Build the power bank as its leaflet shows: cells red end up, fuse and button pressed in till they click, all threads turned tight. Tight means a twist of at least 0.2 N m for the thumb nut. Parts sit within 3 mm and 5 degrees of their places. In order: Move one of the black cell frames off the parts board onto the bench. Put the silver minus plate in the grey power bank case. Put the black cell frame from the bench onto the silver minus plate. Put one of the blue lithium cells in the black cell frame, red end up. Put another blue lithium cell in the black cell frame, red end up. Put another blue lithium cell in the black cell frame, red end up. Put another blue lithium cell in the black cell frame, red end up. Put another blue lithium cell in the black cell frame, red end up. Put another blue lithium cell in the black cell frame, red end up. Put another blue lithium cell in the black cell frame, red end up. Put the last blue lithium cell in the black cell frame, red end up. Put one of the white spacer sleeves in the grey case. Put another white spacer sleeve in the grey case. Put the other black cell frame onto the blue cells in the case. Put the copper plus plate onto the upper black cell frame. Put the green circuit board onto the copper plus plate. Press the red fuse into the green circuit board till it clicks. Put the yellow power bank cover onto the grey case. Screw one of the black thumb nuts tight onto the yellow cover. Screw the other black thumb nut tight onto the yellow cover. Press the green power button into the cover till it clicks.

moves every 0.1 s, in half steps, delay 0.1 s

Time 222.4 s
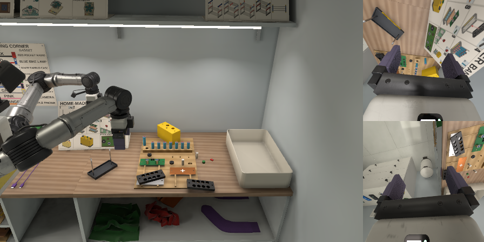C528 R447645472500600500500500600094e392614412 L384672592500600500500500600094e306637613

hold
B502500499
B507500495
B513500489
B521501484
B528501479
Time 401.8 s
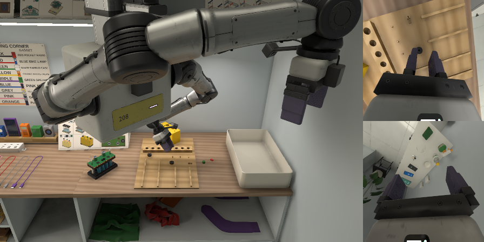C528 R561562370500600500570500571094e481532366 L496713561556581481468500405028e538628573

L608506523498438479500e533480494
L607506524500440478500
L605508525501440479500
L606512527503440480500
L603524526506440481500
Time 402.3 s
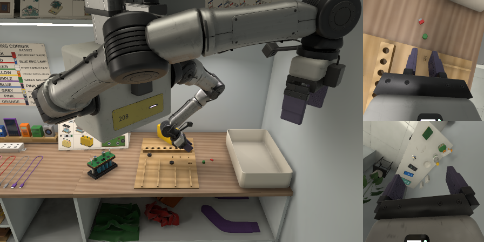C528 R561562370500600500570500571094e481532366 L524715567571568516522500403028e546622571

L601538522509440482500
L595550523510442484500
L585554522511448486500
L562544516509462491500
L540532509506474495500
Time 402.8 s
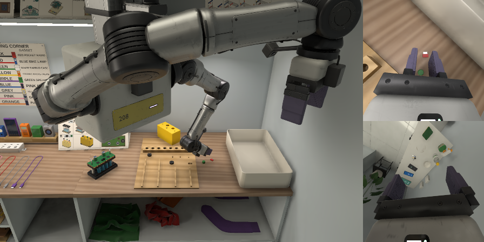C528 R561562370500600500570500571094e481532366 L549726573563555556567499426028e549627566

L518516504
L505506502
L500500500501500502500
hold
L500500500
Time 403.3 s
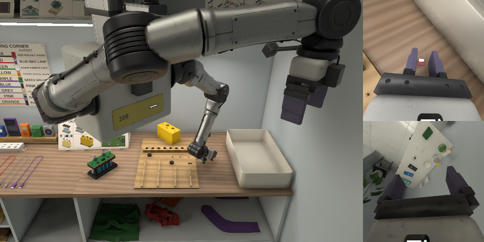C528 R561562370500600500570500571094e481532366 L553729574558553562573500431028e549628565

hold
hold
hold
L499500503
hold
hold
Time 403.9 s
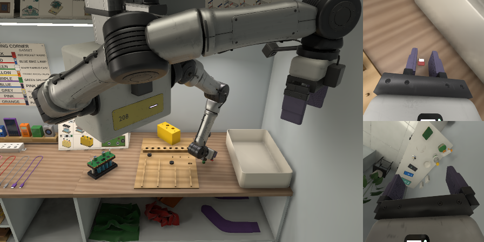C528 R561562370500600500570500571094e481532366 L552729575558553562573500431028e548628565

hold
L499514498
L499528498
L498534496
L499526498
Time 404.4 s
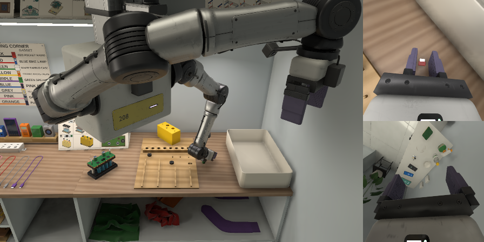C528 R561562370500600500570500571094e481532366 L552733575558553562573500431028e546632564

L500516500
L500510500
hold
hold
L500500500500500500472
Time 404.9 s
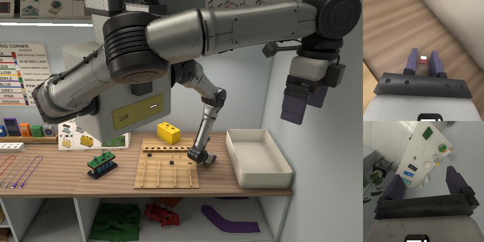C528 R561562370500600500570500571094e481532366 L552736574558553562572500431028e545634563

hold
hold
hold
hold
hold
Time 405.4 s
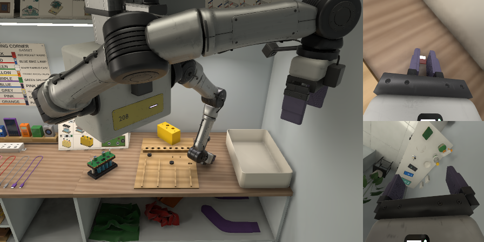C528 R561562370500600500570500571094e481532366 L552736574558553562573500431018e545634563

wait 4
L502500499
hold
hold
hold
L497478499
L492456497498502501500
L471438492492510506500
L446430487488516513500
L423432481484522517500
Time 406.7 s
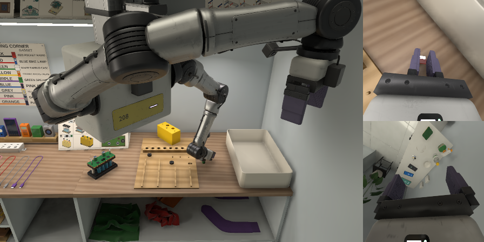C528 R561562370500600500570500571094e481532366 L548726573559557557569500428018e549624568

L415442478483526520500e512458519
L408458478482528523500
L407476476483526524500
L404490475486526525500
L406498474486528525500
